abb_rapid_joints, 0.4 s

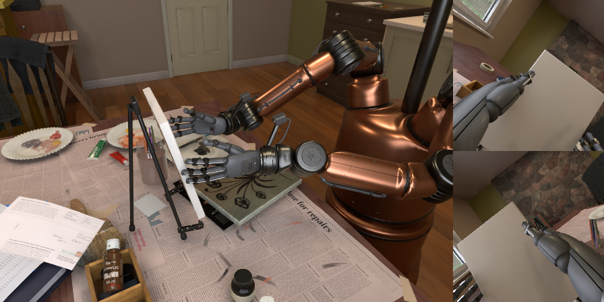R joints -36 81 -61 81 3 -59 125, 738 -44 955, 62 78 4, 77 -62 11, 31, tips 58 74 73, 27 113 88, 5 121 93, -18 114 89. L joints 36 99 93 73 19 -15 -47, 752 48 963, 48 -88 0, -88 -48 -3, 31, tips 57 -74 72, 28 -113 88, 5 -121 93, -18 -114 89. Torso joints 14. Camera 977 580 1315, -39 -76 -52, -88 47 -1
T_ROB_R: MoveAbsJ [-35.8,80.8,-60.9,80.9,3.1,-59.1,124.7], vmax, fine, tool0;
T_ROB_R: g_MoveTo 30.9;
T_ROB_R: Set_thumb [57.7,74.0,72.5];
T_ROB_R: Set_index [27.3,113.4,88.1];
T_ROB_R: Set_middle [4.6,121.5,93.3];
T_ROB_R: Set_ring [-18.2,114.0,89.5];
T_ROB_L: MoveAbsJ [35.8,98.9,92.6,72.8,18.6,-15.1,-46.9], vmax, fine, tool0;
T_ROB_L: g_MoveTo 30.7;
T_ROB_L: Set_thumb [57.4,-74.0,72.5];
T_ROB_L: Set_index [27.7,-113.4,88.1];
T_ROB_L: Set_middle [4.6,-121.1,93.1];
T_ROB_L: Set_ring [-18.1,-114.0,89.2];
Set_torso [14.5];

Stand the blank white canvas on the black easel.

T_ROB_R: MoveAbsJ [-29.8,85.9,-58.9,70.0,5.4,-59.6,122.4], vmax, fine, tool0;
T_ROB_R: g_MoveTo 16.0;
T_ROB_R: Set_thumb [57.8,74.1,72.6];
T_ROB_R: Set_index [27.5,113.5,87.9];
T_ROB_R: Set_middle [5.6,111.7,100.2];
T_ROB_R: Set_ring [-17.3,106.2,94.5];
T_ROB_L: MoveAbsJ [31.5,103.1,94.5,62.1,14.8,-5.4,-48.3], vmax, fine, tool0;
T_ROB_L: g_MoveTo 15.9;
T_ROB_L: Set_thumb [57.6,-73.8,72.5];
T_ROB_L: Set_index [27.8,-113.6,87.9];
T_ROB_L: Set_middle [4.9,-112.6,100.3];
T_ROB_L: Set_ring [-17.2,-105.7,95.3];
